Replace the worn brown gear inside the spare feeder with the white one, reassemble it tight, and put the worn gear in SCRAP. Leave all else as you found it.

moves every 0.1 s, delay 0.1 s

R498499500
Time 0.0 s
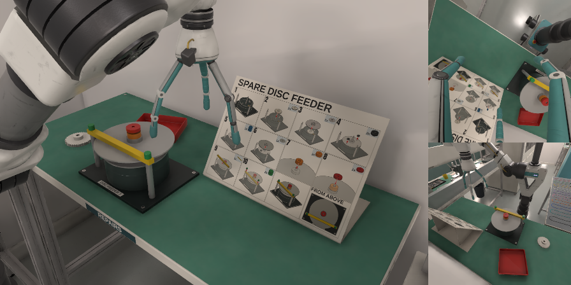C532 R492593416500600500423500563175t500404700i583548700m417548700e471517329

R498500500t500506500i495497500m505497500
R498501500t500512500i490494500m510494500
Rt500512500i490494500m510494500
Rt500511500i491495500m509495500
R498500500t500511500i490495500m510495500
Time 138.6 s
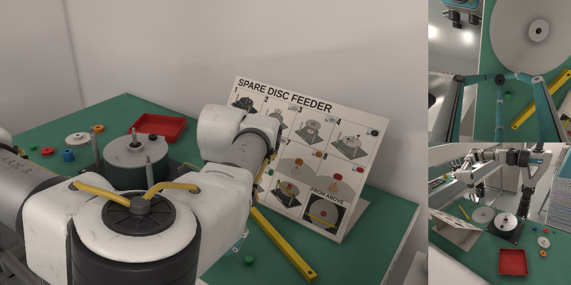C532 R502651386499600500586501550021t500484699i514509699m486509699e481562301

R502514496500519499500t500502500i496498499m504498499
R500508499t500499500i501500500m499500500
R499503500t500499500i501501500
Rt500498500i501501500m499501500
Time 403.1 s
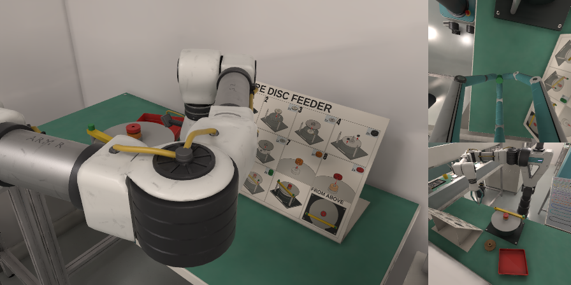C532 R493632406500600500586500551014t500486698i511507699m488507699e491560319

R452464541i495496498m505497498
R452464541
R453468540t500504499m506497498
R455475537
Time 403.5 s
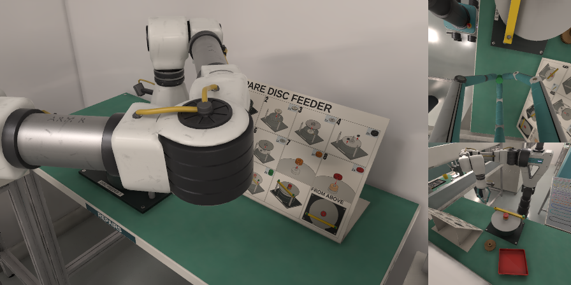C532 R475619422500600500586500551014t500486698i511506699m488507699e496555337

R460487533
R468502527
R477513519
R486517511
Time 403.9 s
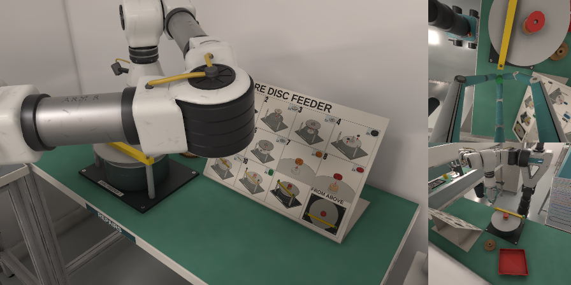C532 R462614434500600500586500551014t500486699i511506699m488507699e497553354

R492514505
R496509501
R498504500i494497499m505496499
hold
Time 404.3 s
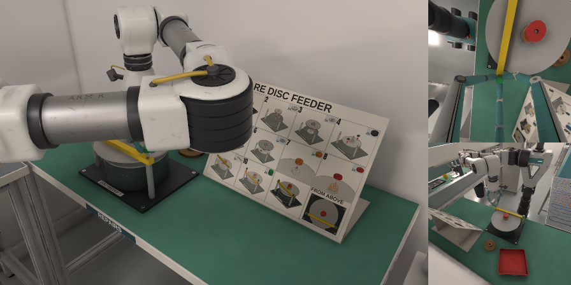C532 R459619437500600500586500551014t500486699i511506699m488507699e498555358

hold
hold
R498501500
R498502500
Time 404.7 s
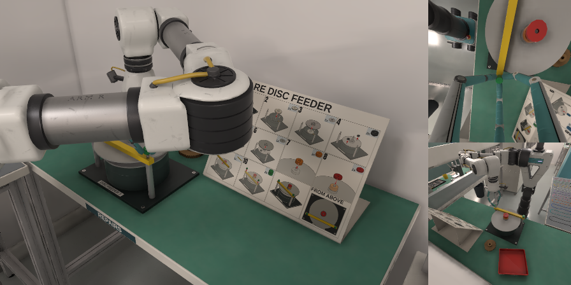C532 R459620437500600500586500551014t500486699i511506699m488507699e498555357

R498504500
R498505500
R499507500
R499507500
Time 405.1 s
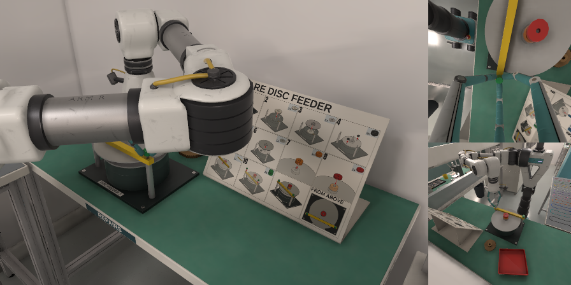C532 R459621437500600500586500551014t500486699i511506699m488507699e498556358

hold
hold
hold
Rt500503499i496498498m504497498
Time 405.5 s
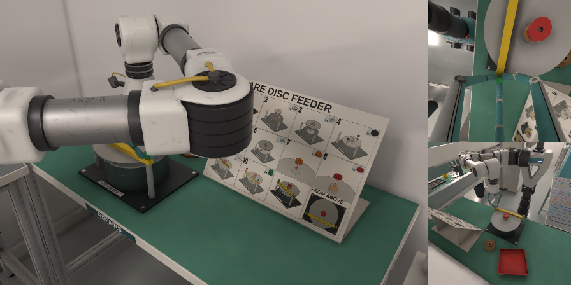C532 R459623437500600500586500551014t500486699i511506699m488507699e498557357

R498498499t500501500i499499500m501499500
Rt500499500i501500500m499500500
R498497500t500499500i501501500m499501500
R498495500t500498500i502501500m498501500
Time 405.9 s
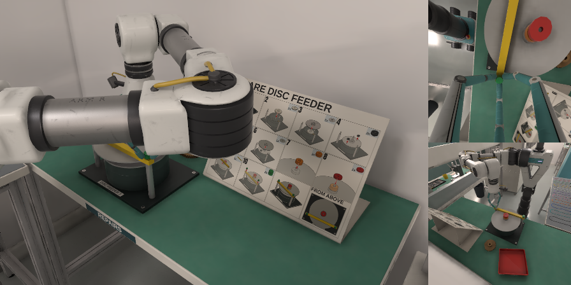C532 R459623437500600500586500551016t500485699i512507700m487507700e498556357

R498492500t500498500m498501500
R498489500i502501500m498501500
R498489500i503501500
Rm499501500
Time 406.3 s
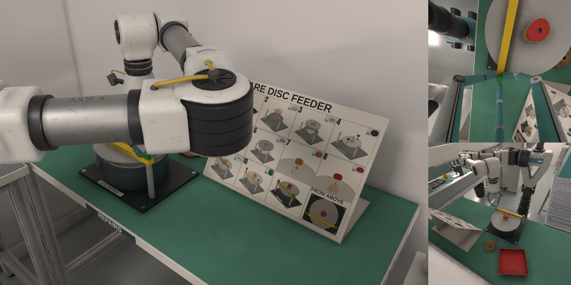C532 R459621437500600500586500551020t500483699i513508700m485508700e498556357

Rt500499501
hold
R499498499t500501501i497499500m503499500
Rt500505500i495498500m505497500
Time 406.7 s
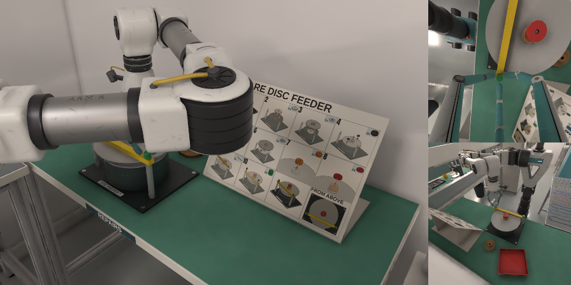C532 R459620437500600500586500551024t500482700i516509700m484509700e498555358

Rt500506500i495498500
R498499500t500506500i495497500m504497500
Rt500505500i496497500m504497500
Rt500505498i494496498m506497498
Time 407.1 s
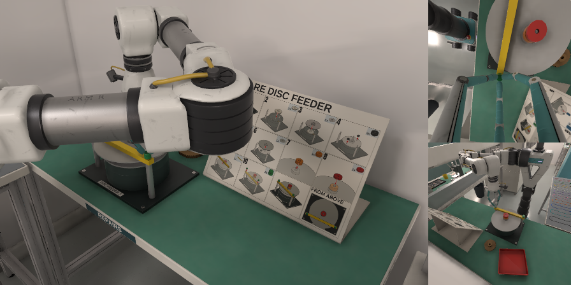C532 R459619437500600500586500551010t500489700i510506700m490506700e498555357

Rt500502500i498499500m502499500
hold
hold
R498502500
R499506500
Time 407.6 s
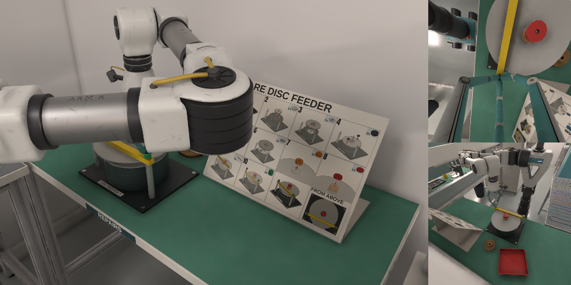C532 R459620437500600500586500551004t500492700i507504700m492504700e498555358

R499509500
R499511499
R498511499
Ri501500501m501500501
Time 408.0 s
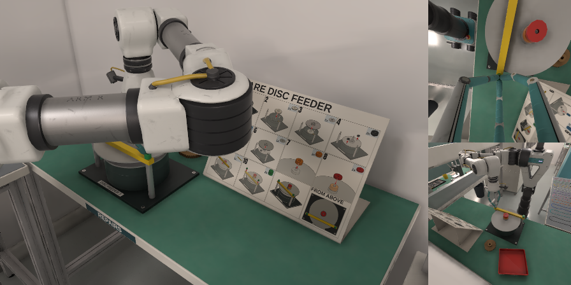C532 R459620437500600501586500551004t500492700i507504699m492504699e498556357

Ri501500501
Rt500499500
Ri501500502m501500502
hold
R498508499t500501500i501500501m500501501
R498504499t500505498i495497498m505498498
R498501499t500506498m506497498
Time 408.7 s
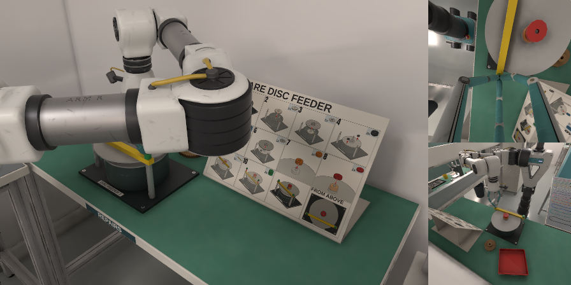C532 R459620437500600501586499551004t500492699i507504699m492504699e498556357

R499499499
R499497500t500503499i498498500m502499500
Rt500497500i503502501m497502501
Rt500490500i509505501m491505501
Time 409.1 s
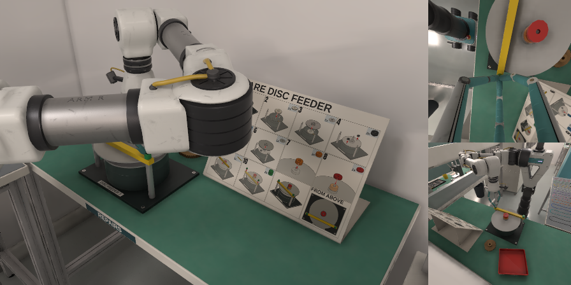C532 R459620437500600500586500551000t500493699i505503698m495503698e498556357

Rt500488500i511506501m490506501
Rt500492501i508505501
hold
R498501500
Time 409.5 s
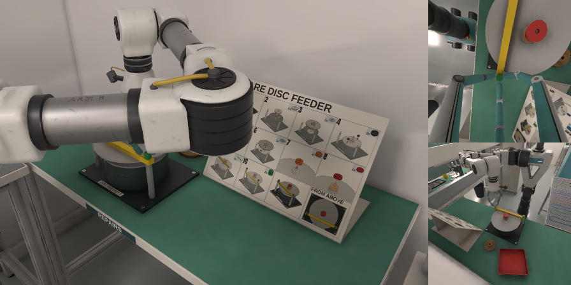C532 R459620437500600500586500551021t500482699i514508699m486508699e498556358

R498505500
R499508499
R499509499
R499507500
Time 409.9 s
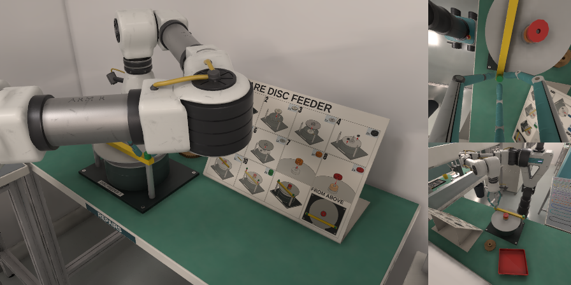C532 R459621437500600500586500551024t500481700i516509699m484509699e498556358

hold
hold
R498499500
Rt500506500i496497500m504498500
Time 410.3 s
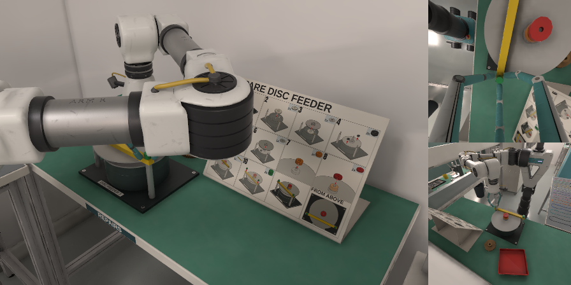C532 R459623437500600500586500551024t500481700i516509699m484509699e498557357

hold
Rt500506500i496497500
Rt500501500i496498500m504498500
Rt500504498i495498498m504497498
Rt500505498i495497498m505497498
hold
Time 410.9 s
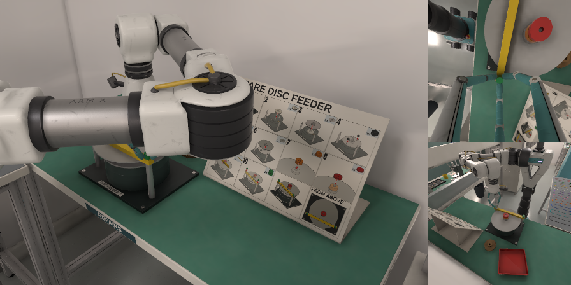C532 R459623437500600500586500551016t500486700i512507700m487508700e498557357

R498497500
R499496500
hold
R499496500
R498496500t500505498i494497498m505496498e500497496
R498496500t500506498m506496498e500497496
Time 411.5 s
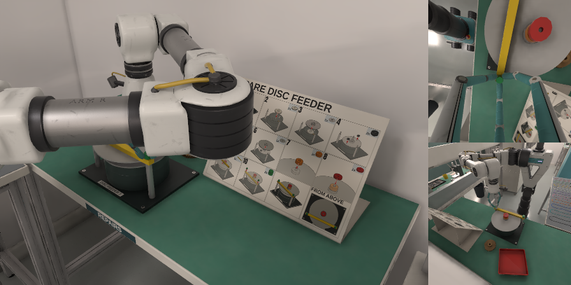C532 R459623437500600500586500551015t500487699i512506699m488507699e498557357

Re500497496
hold
hold
hold
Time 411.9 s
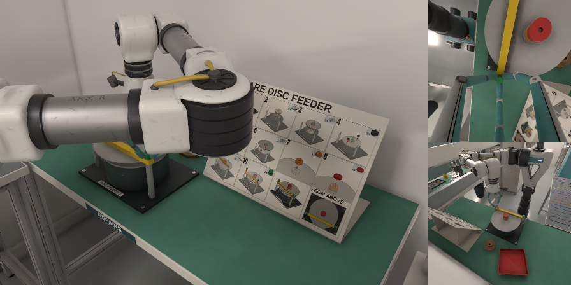C532 R459623437500600500586500551014t500487699i512506699m488507699e498556357

Rt500503499i497498499m503498499
R499498500t500501500i501500500m501500500
Rt500499500m499500500
R499497500t500498500i501501500m498501500
R498496500t500498500i502501500
R498494500t500501500i499500500m501500500
R498486500t500495500i504503500m496502500
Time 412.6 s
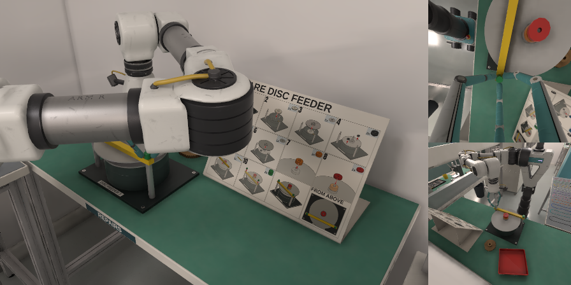C532 R459622437500600500586500551019t500484700i514507700m486508700e498556357

R499478502t500490500i509505500m491505500
R503472511t500488500i511506500m490506500
R507472522t500492500
R512482537i503502500
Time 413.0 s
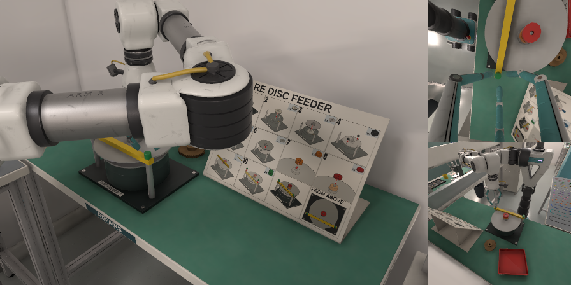C532 R460615439500600500586500551040t500474700i523513700m477513700e497554358

R517495548
R519508555
R520516559e493505542
R521519560e490504545
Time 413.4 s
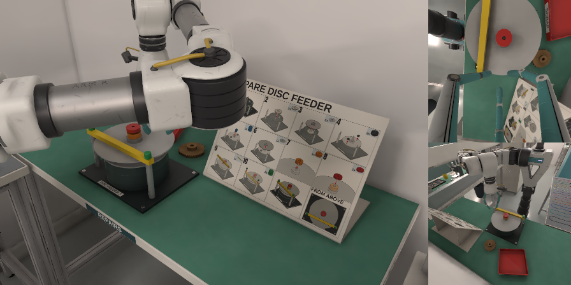C532 R466614454499600500586501551044t500472700i524514700m476514700e496552370

R521519560
R521520560
R521523558
R520530554
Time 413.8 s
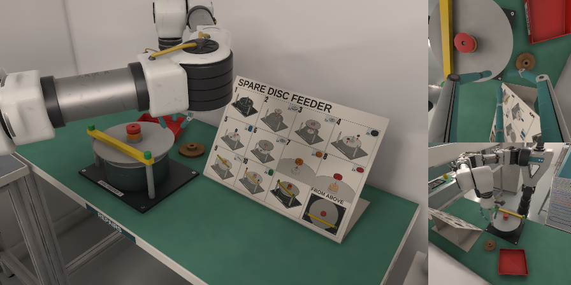C532 R473621474499600499586501551044t500472700i524514700m476514700e492554386

R517538547
R513544538
R511544531
R508540525
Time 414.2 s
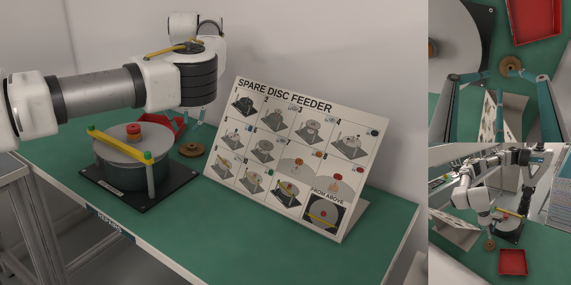C532 R480634490499600499586501551044t500472700i524514700m476514700e487559400

R506533519
R504524514
R502516509
R501508505
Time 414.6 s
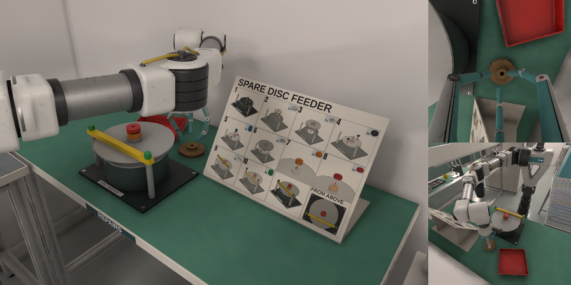C532 R482644496499600499586501551044t500472700i524514700m476514700e482565407

hold
R499501500
hold
hold
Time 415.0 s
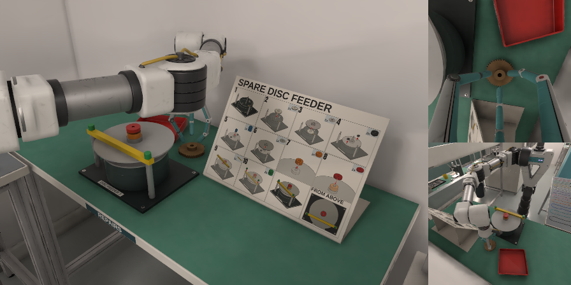C532 R483646498500600500586500551044t500472700i524514700m476514700e482566408

hold
R499504500
R499510500
R499516500
R498517500
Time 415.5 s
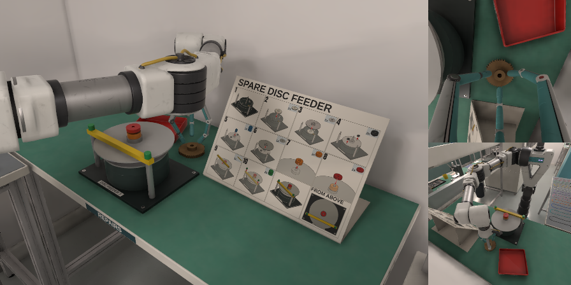C532 R483648498500600500586500551044t500472700i524514700m476514700e482567408

R498514500
R498511499t500503500i497498500m503498500
R499507499t500506500i495497500m505497500
R499505500
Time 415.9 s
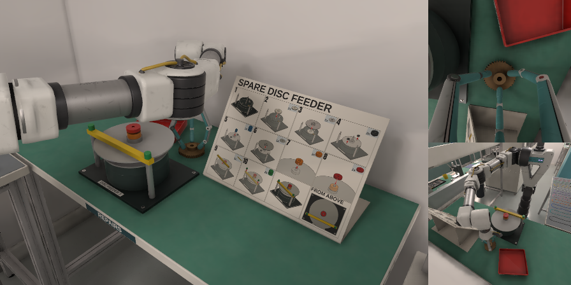C532 R483653498500600500586500551044t500472700i524514700m476514700e481570409

Rt500506500i495497500m505497500
R498500500t500501500i499500500m501499500
Rt500505498i493497498m506496498
Rt500509497i488493496m511493496
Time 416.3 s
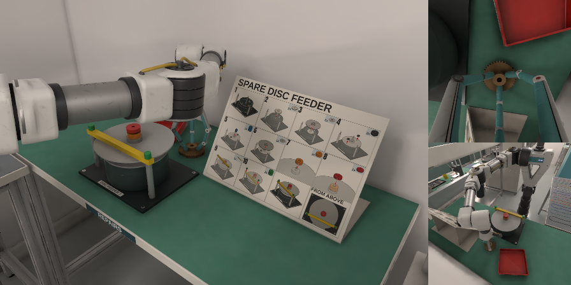C532 R483655498500600500586500551030t500479700i518511700m481511700e481571409

Rt500512497i485491495m515491495
hold
R498497499t500510497
R498493500
R498486500
R498478501
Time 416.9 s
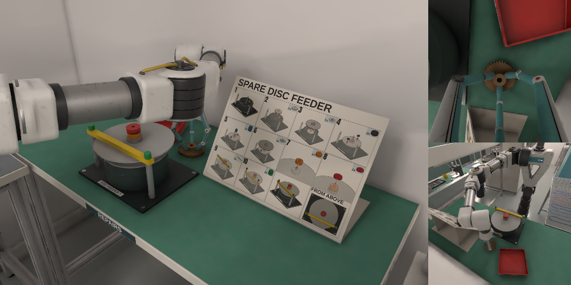C532 R483654498500600500586500551026t500481699i516510699m483510699e481570408

R493472506
R484470514
R473474525
R462482535
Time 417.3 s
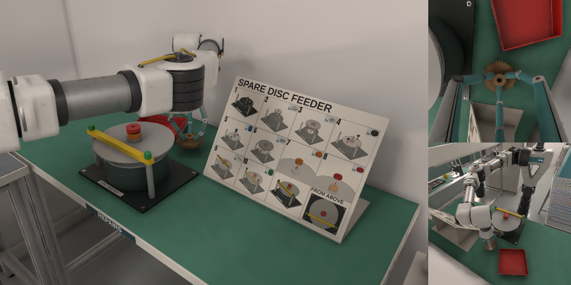C532 R480646500499600500586500551026t500481699i516510699m483510699e480567410

R455490541
R452494545
R452497544
R455498541
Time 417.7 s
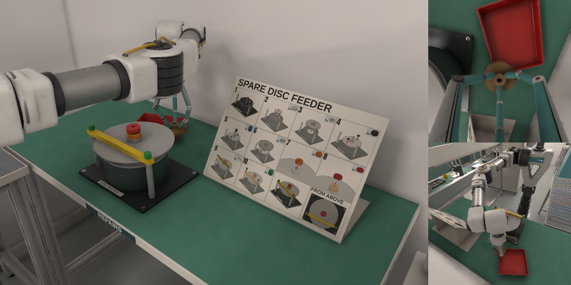C532 R466642514499600500586501551025t500481699i516510699m483510699e470565423

R460498535
R467498529
R474498523
R481498517
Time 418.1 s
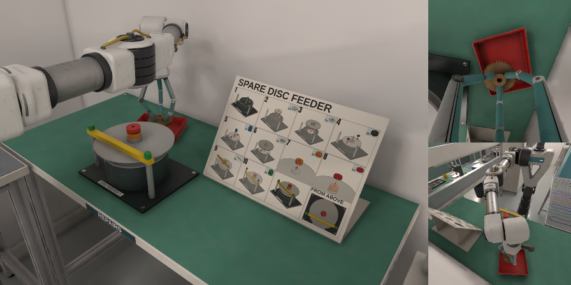C532 R454642526499600500586501551025t500481699i516510699m483510699e455565436

R487498510
hold
R497499501
hold
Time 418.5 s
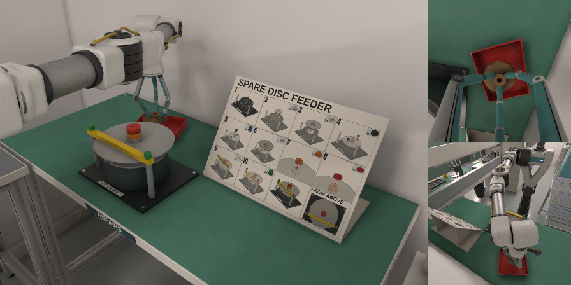C532 R450642530499600500586500551025t500481699i516510699m483510699e447564440

hold
hold
R498507499
R498515498
R498523498
